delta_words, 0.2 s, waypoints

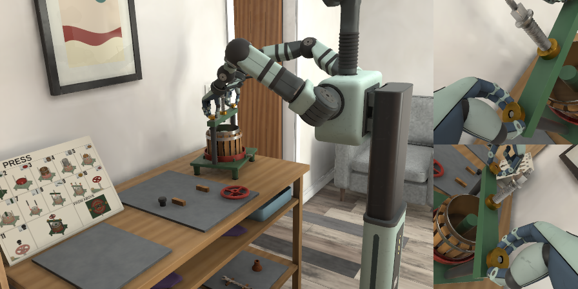R 56 367 1803, 1 100 -1, -86 1 -51, 27, tips 11 19 104, 20 58 105, 5 60 105, -8 34 53. L -35 368 1587, 0 100 0, 72 0 -69, 26, tips 14 -20 104, 19 -59 105, 5 -59 105, -8 -34 52. Base. Camera 643, -1 30 95, 100 5 0

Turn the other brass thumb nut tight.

R left 2 down 1 near 3 tipaway 1 cw 42 close 15t504519494i499491498m500490497r500500497 L down 1 near 1 cw 42 close 14t498487497i500507499m500507498r500500497 B500500500
